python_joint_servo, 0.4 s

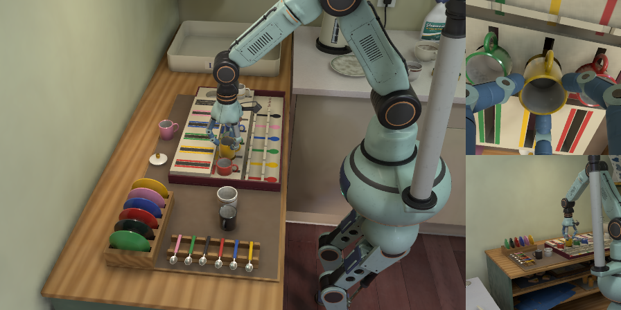R joints -5 21 107 -1 46 -66, 463 38 103, 0 0 -100, 33 94 0, 43, tips 0 -30 146, 25 14 147, -26 15 146. Torso joints 304. Base. Camera 315 1126 940, 9 -77 -63, -99 -12 0
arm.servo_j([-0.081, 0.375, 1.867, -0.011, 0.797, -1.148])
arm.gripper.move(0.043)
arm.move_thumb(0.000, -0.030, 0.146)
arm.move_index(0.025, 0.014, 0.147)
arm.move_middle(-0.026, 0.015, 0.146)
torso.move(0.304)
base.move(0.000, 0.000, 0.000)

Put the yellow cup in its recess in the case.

arm.servo_j([-0.081, 0.391, 1.877, -0.012, 0.771, -1.154])
arm.gripper.move(0.028)
arm.move_thumb(0.000, -0.019, 0.143)
arm.move_index(0.011, 0.005, 0.141)
arm.move_middle(-0.014, 0.008, 0.142)
